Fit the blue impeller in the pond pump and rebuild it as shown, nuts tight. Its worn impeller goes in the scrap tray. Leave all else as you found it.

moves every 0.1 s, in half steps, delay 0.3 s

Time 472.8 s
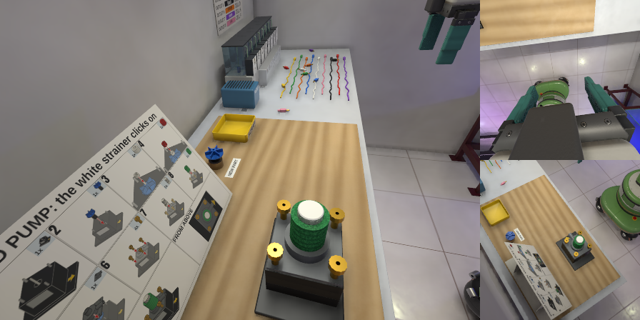C539 R610552391500600500522500598094e691503406

hold
B502500500
B506499500
B511498500
B516497500
B521497500
B527496500
B531495500
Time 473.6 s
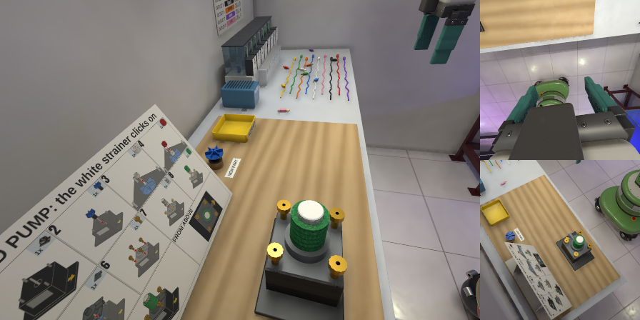C539 R606552393500600500522500598094e687503408

B534494500
B537494500
B540494500
B542494500
B542494500
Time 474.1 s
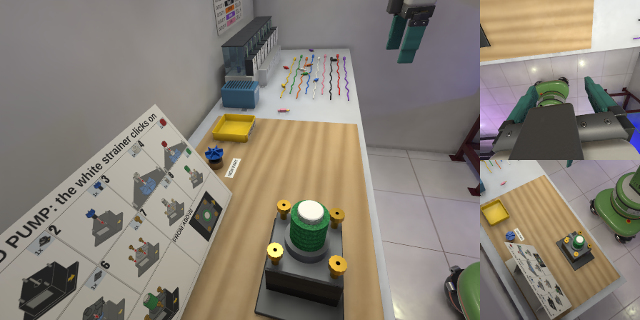C539 R592552398500600500522500598094e674503413

B541493500
B540493500
B539494500
B536495500
B532495500
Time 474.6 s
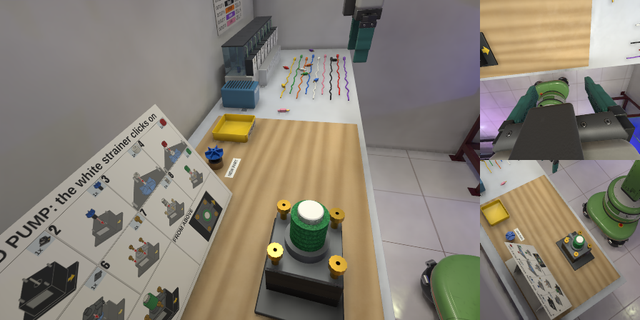C539 R569552408500600500522500598094e649503422

B528495500
B524496500
B519497500
B514498500
B508499500
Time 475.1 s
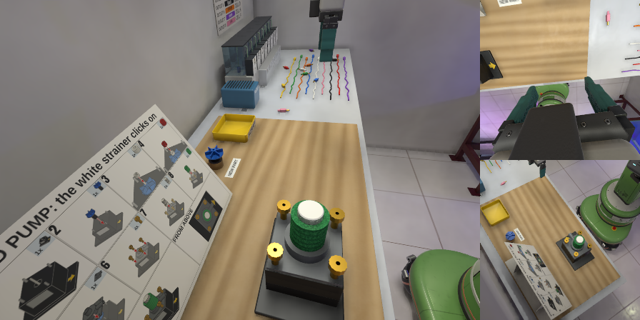C539 R553552414500600500522500598094e634503429

hold
hold
hold
hold
hold
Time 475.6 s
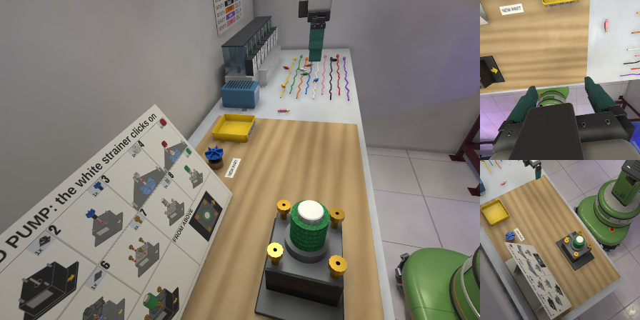C539 R549552415500600500522500598094e630503430

hold
R500508500e500508500
R500522500e500524500
R500536500e500536500
R500540500e500540500
R500534500e500534500
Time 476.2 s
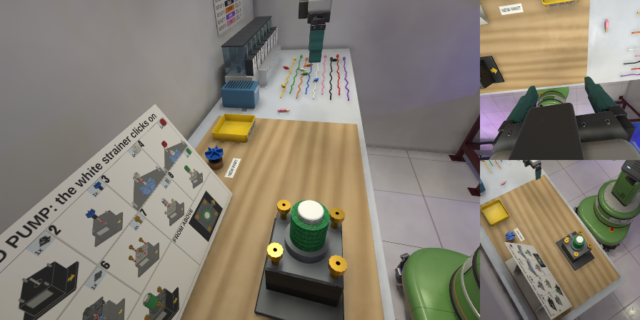C539 R549554415500600500522500598094e630505430

R500518500e500520500
hold
hold
R496500482500500500496
R489502460
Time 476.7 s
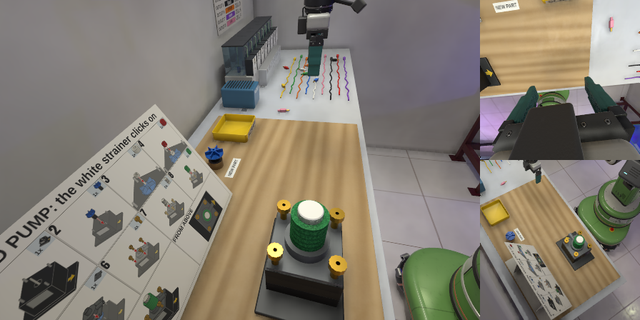C539 R549561415500600500522500598094e630512430

R478504431
R472504407500502500500
R469506391
R472506388500502500500
R475506387e410506496
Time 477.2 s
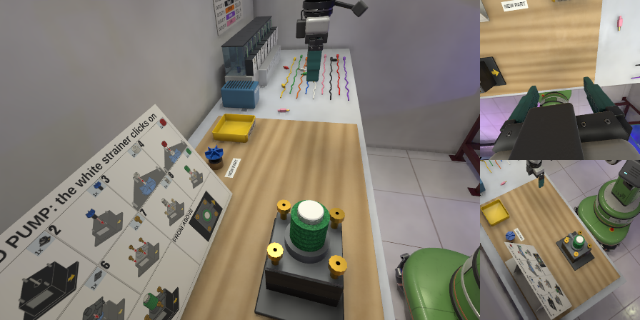C539 R546561405500600500522500597090e626512431

R477504388500502500500e400512488
R477504386e394510481
R479504386498502499500e392502474
R481504387e393502468
R481504387
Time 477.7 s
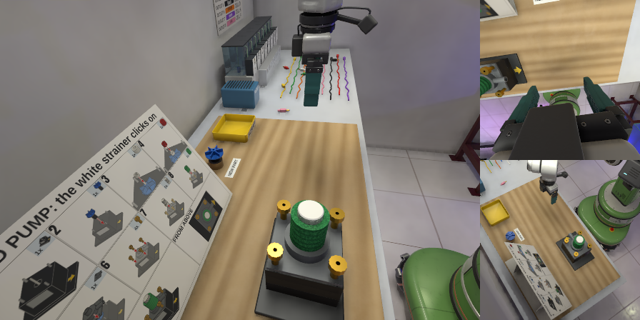C539 R538563372500600501524499597090e597513429

R480504384499502502500
R479502386
R481500387500502500500
R481502387
R483502388498502499500
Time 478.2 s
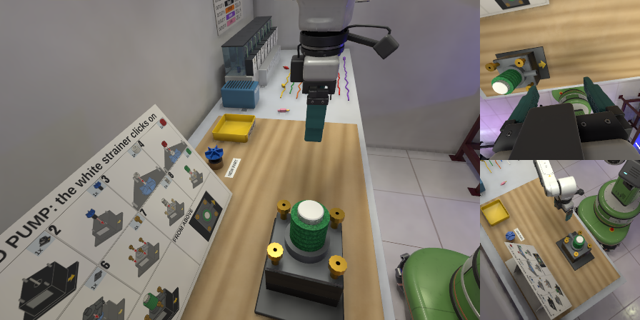C539 R533564345500600500526500597090e573513420

R485500393e417506413
R490500416e440506432
R493500442e461502450
R497498473499502502500e483500477
hold
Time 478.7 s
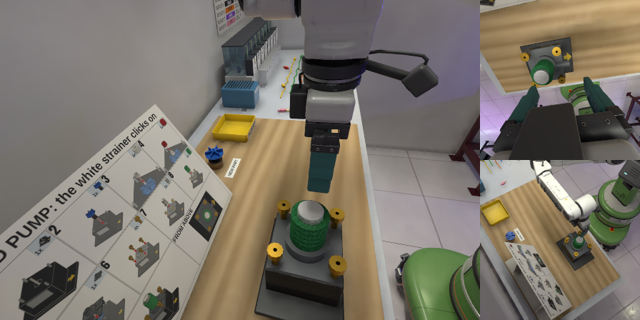C539 R529565315501600500527499596090e544513395

hold
R500500500
hold
hold
hold
R495516496500500500497
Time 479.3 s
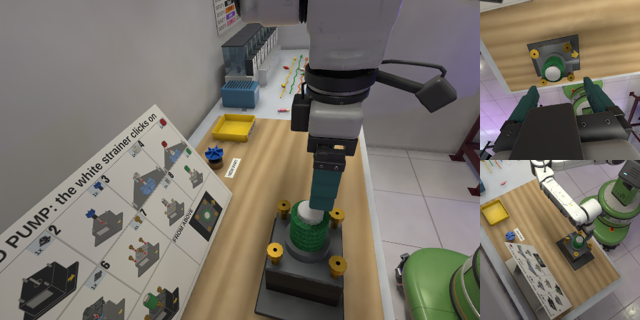C539 R528565311500600500528500596090e541513392

R489534490500500500496
R482550485
R482556485500502500500
R489566490
R496570494499502502497
R500560500
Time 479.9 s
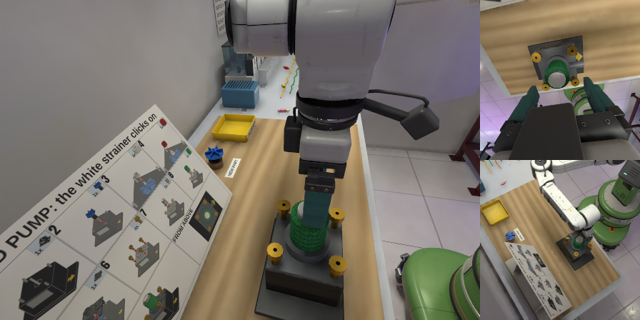C539 R525574309501600500528500596086e540518390

R500542500500500500497
R500522500
R500508500500500500497
hold
R502498501500500500497
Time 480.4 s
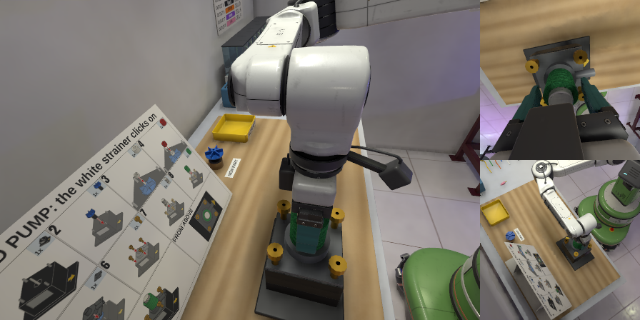C539 R524587308500600500529500596080e541524389

hold
R500498500500500500497
hold
R500500500500500500497
hold
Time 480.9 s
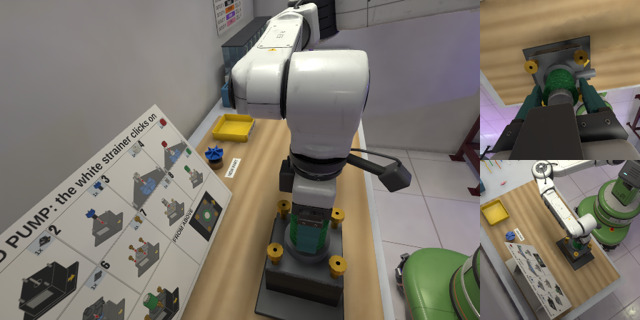C539 R524587308500600500529500596071e541525389

R500500500500500500497
hold
R500500500500500500497
hold
R500498500500500500497
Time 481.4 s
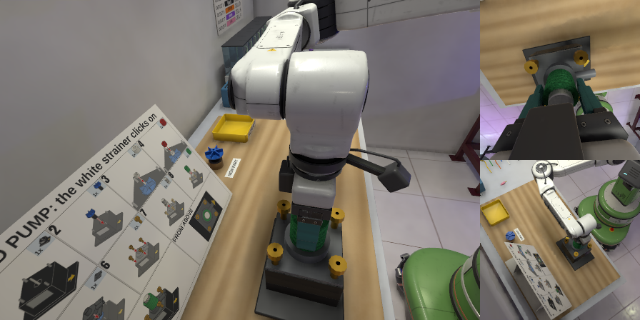C539 R524588308500600500529500596065e541525389

hold
R500498500499500502497
hold
R502500501500500500500
hold
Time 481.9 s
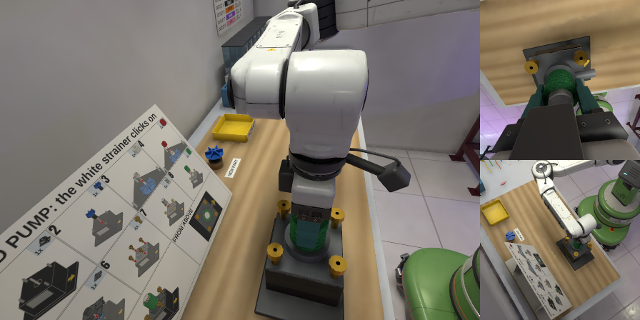C539 R524587308500600500529500596059e541525389

R501500498
hold
hold
hold
R500480500e501494504
R500458500e497484501
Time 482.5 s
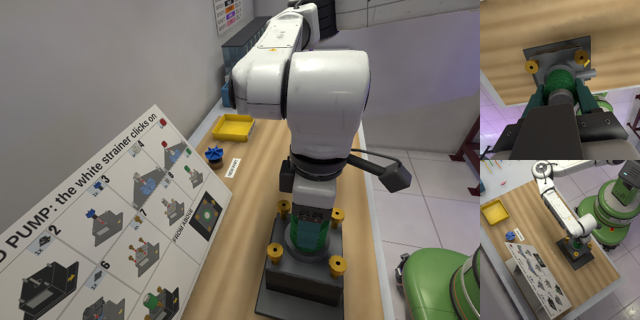C539 R524587308500600500529500596059e541525389

R500440500e495470502
R502432501e494464500
R502430501
R501432504
R499448525
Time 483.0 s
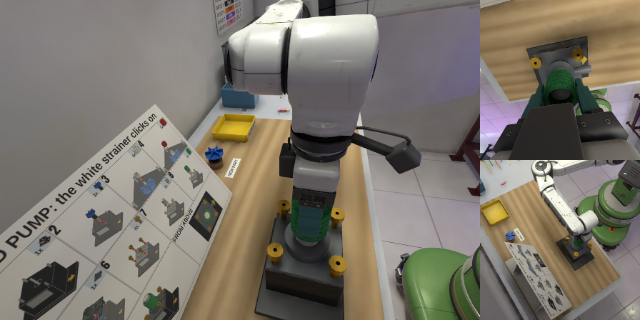C539 R524576308500600500529500596059e540519389

R500468553
R500488583
R502500603
R503510611
R503518611e589516578
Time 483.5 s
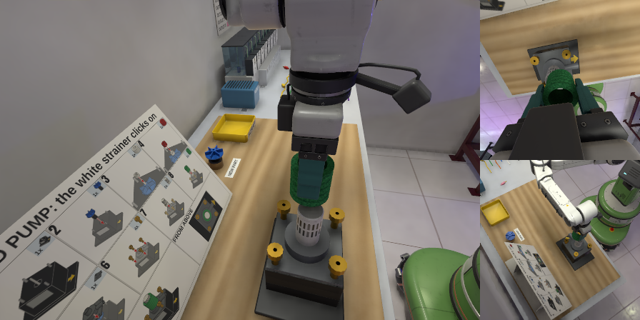C539 R524565318500600500529500596059e545513398

R501522611e591520571
R501526611
R501530609
R502534607
R502536607
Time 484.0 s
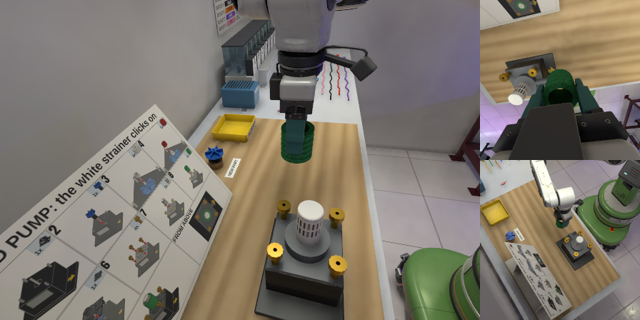C539 R525569345500600500529500596059e564515414

R501540604
R502546603e571522521
R502552601e565528515
R501556598
R501564592
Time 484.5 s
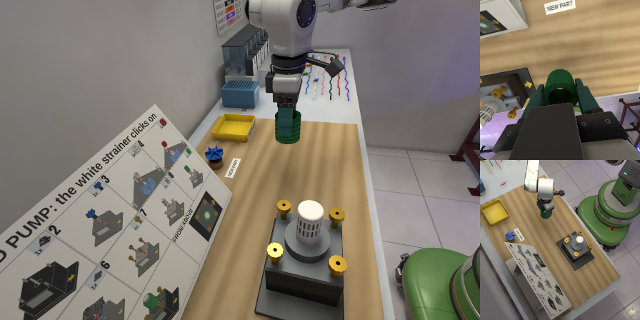C539 R525579373500600500529500596059e586518425

R500574583
R502582573
R502590554
R501590534e508550488
R499570515
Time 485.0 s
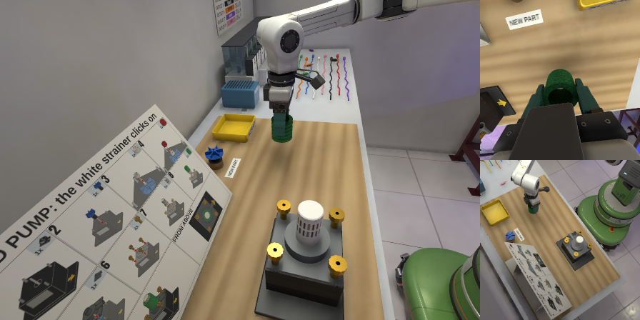C539 R526596397500600500529500596059e600526428

R501546504
R500526500
R500516500
R500506500
hold
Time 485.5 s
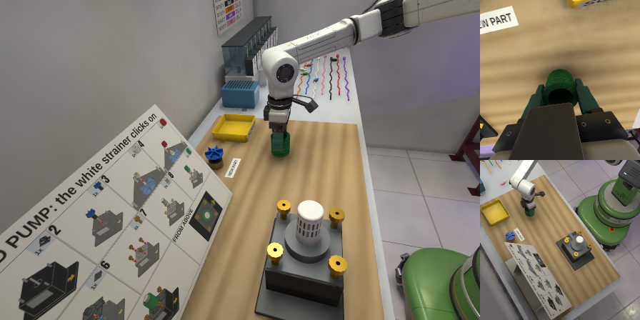C539 R526615403500600500529500596059e603536425

hold
R500502500500500500514
hold
hold
hold
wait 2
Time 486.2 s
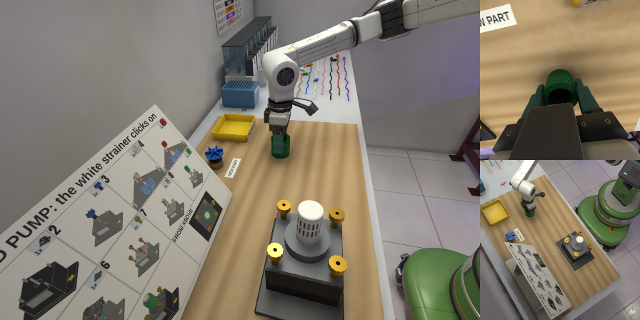C539 R526616403500600500529500596059e603537425

hold
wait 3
R500486500
R500472500
R500456500
R501442498500500500483
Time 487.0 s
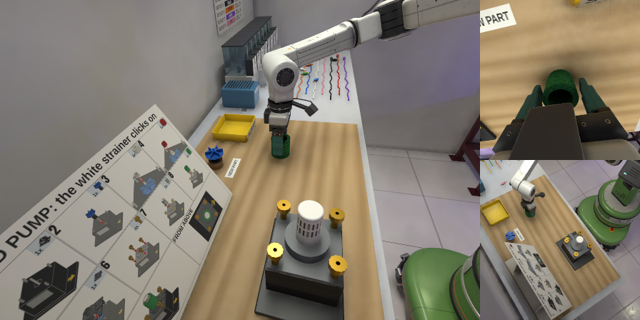C539 R526616403500600500529500596073e603536425

R500424487e499464510
R500410470e495460509
R499412449e483458507
R499420432e471462503
R500432417e459474496
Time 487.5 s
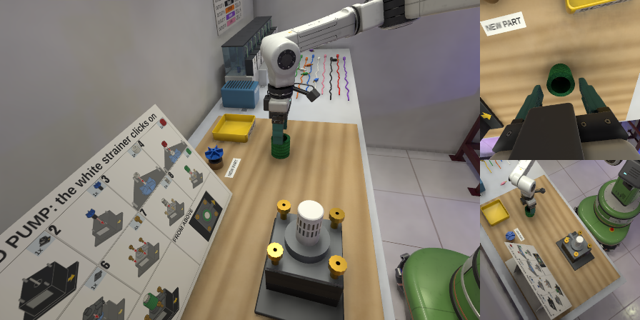C539 R526601401500600500529500596065e603528428

R500438411
R499448402
R498454399
R498462397
R499466396
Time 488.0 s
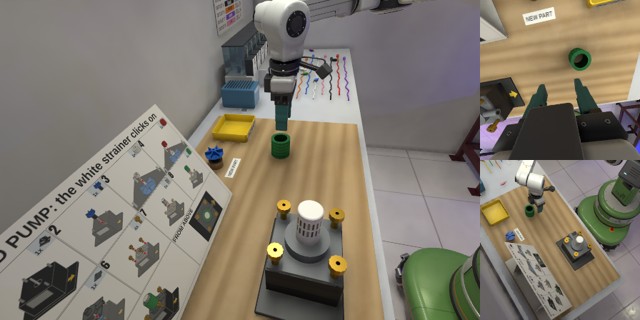C539 R526583384500600500529500596056e595521428

R500468394e419496465
R500470394
R500476394
R500478394
R499482391
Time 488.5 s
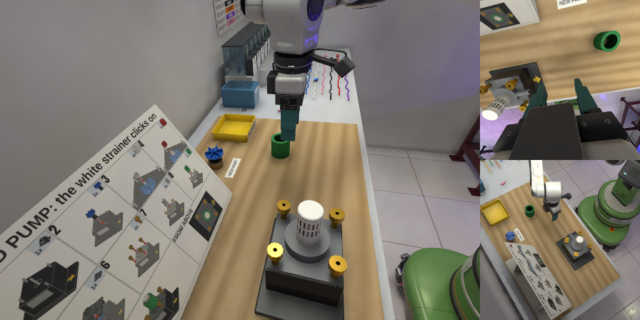C539 R525572354500600500529500596056e572517419

R499488391
R499492391
R500498394e426506421
R500510411
R498520434
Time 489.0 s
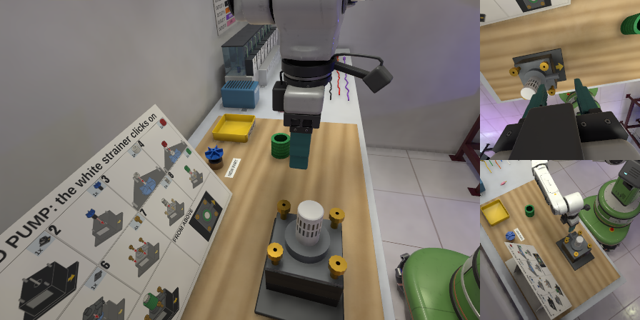C539 R525568326500600501529499596056e549514401

R500522464
R501520485
R500512500
hold
hold
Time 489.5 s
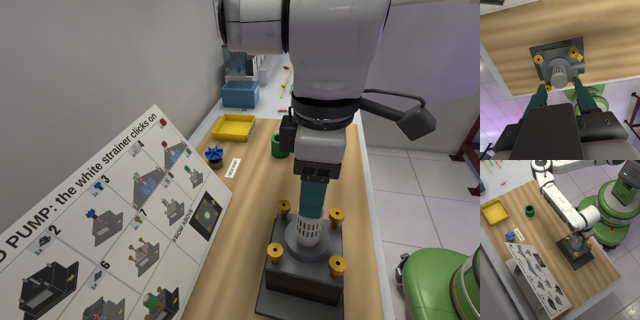C539 R524571308500600501529499596056e539516389

hold
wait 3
R500508500
R500520500
R502536501
R502546501
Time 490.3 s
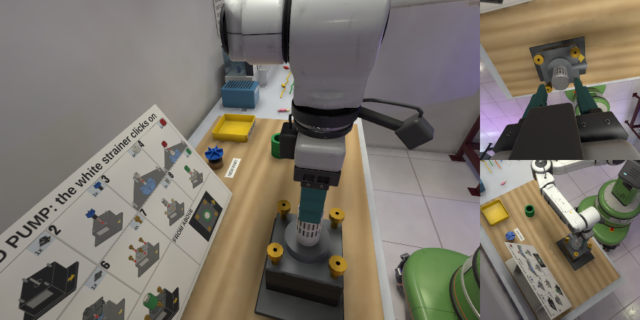C539 R524572308500600500529500596056e539518389

R503546499
R500538500
R500522500
R500508500
hold
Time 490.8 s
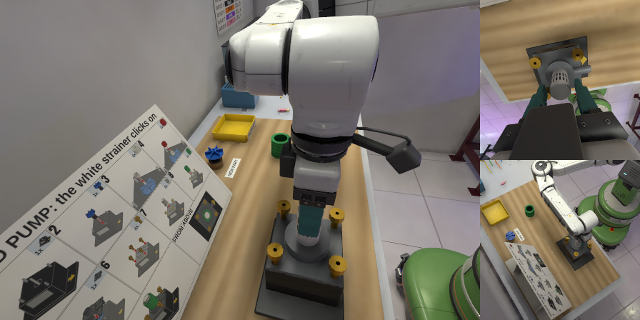C539 R525582308500600500529500596056e540523389

R500498500500500500470
hold
hold
hold
hold
hold
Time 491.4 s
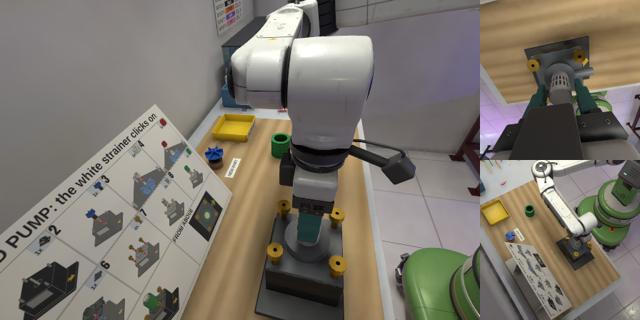C539 R524584308500600500529500596053e540524389

hold
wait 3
R500490500
R500478500
R502464501e498488499
R501460503
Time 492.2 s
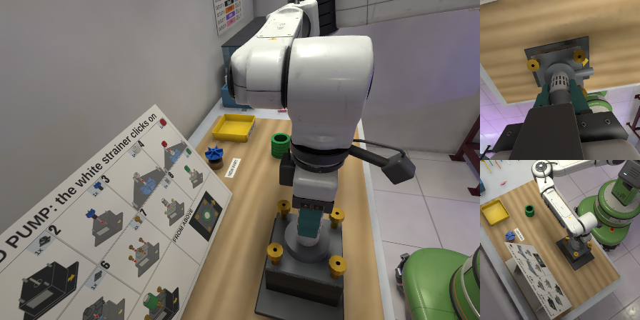C539 R524584308500600500529500596038e540523389

R498462523
R495470549
R493486578
R493500597
R491510607
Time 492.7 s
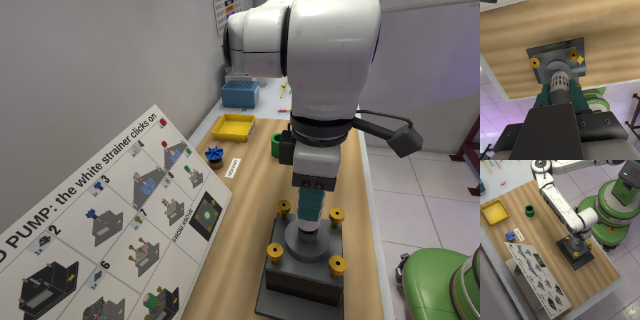C539 R524576311500600500529500596038e541520391

R491516607
R491522607e581512565
R492528605
R491534603
R490538600
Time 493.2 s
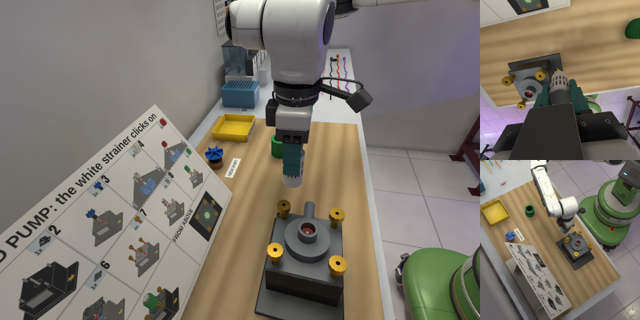C539 R522577337500600500529500596038e558518409

R493544597
R492550593
R492562587e552532516
R493572578
R496582558
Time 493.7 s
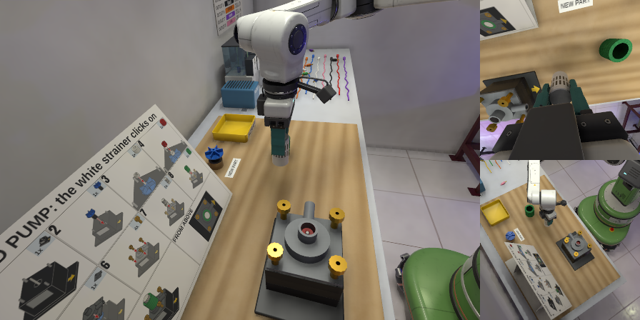C539 R520589366500600500529500596038e580522422

R499584538
R500568519
R500544506
R500524500500500500500
R501516498
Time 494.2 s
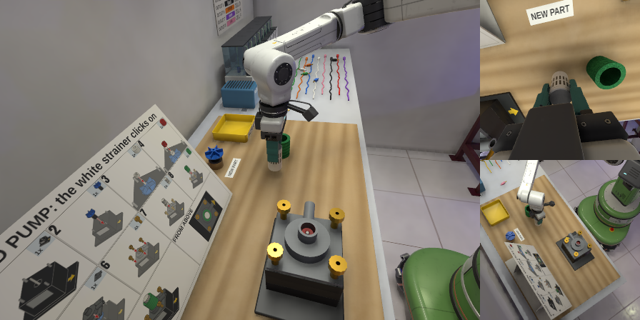C539 R519609380500600500529500596038e587532423

hold
hold
R500502500500500500518
hold
hold
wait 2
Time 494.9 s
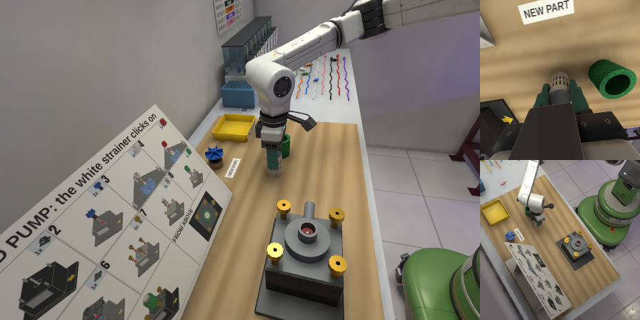C539 R519613380500600500529500596038e587534422

hold
hold
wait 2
R500486500
R500472500
R500456500e501484504
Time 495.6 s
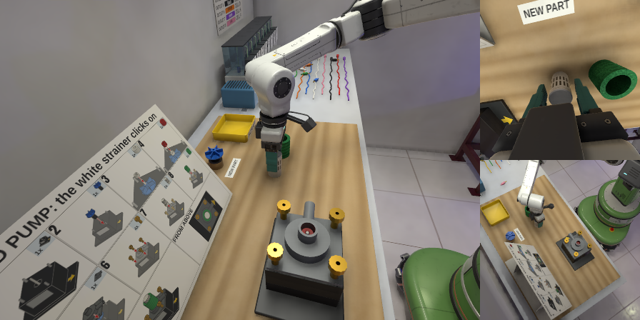C539 R519613380500600500529500596056e587534422

R501444498500508500483
R503436491500544500500
R507434479500584500500
R512440466500606500500e496500499
R514448454500610500500e491510495
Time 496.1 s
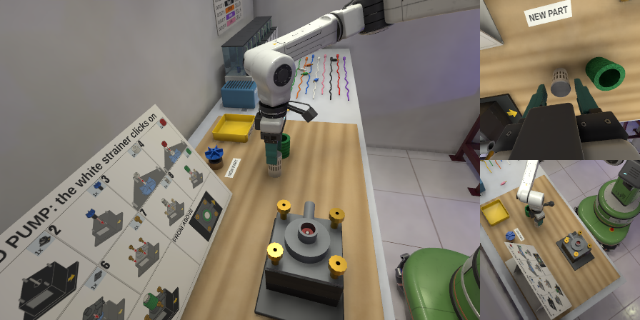C539 R519603380500600500534500594056e587529423

R518460445500606500500
R518466443500604500500
R519472441500604500500
R520476439498604499500e475528480
R520480437498604499500e473536475
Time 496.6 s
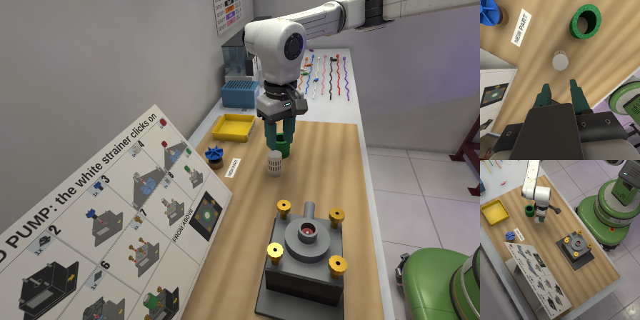C539 R522590370500600500593500537039e585530423

R520482437500604500500e471536475
R521484435500604500500e466534471
R521486435500604500500e463536466
R521488435500604500500e461538461
R521490435500602500500e461542454
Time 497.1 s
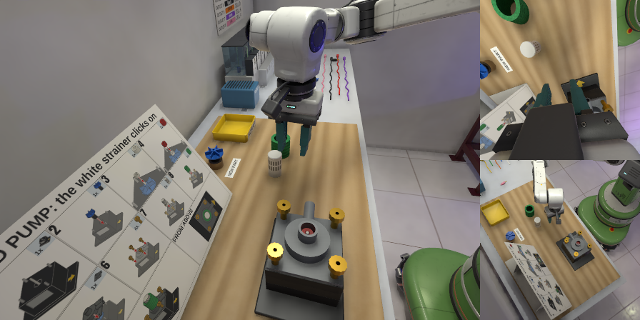C539 R527583352500600500580500439039e577538416

R521492435500602500500
R521494435500604500500
R521498435501604498500
R523500436500604500500e463534444
R523504436500604500500e462520450
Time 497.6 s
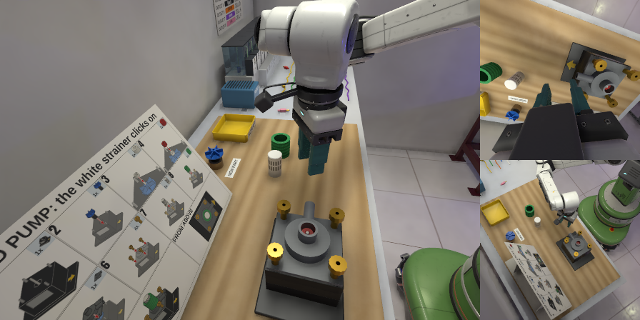C539 R532581337500600500508500400039e569547407

R519510441500598500500e462498465
R516520448500590500500e462470482
R512524466500566500500e471462498
R505522485498534499500e487472506
R501514496e497486508
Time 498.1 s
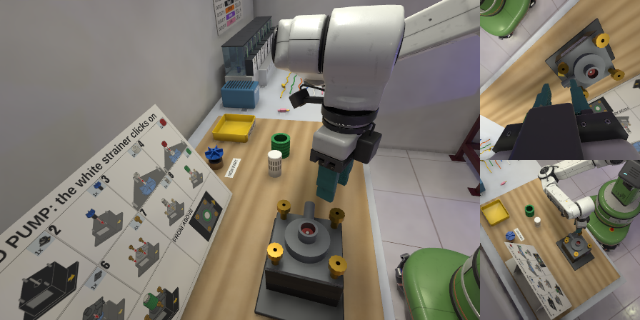C539 R538582320500600500425500434039e559553394

hold
hold
R499500502
hold
hold
